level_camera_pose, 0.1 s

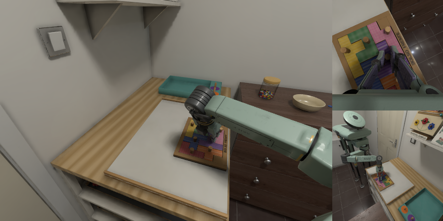R 189 427 463, 38 85 36, 70 0 -72, 15. Base. Camera 1280, 0 55 83, 100 0 0
R547607366538585536570500428015 B500500500

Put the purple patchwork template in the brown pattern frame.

R547607366538585536570500428030
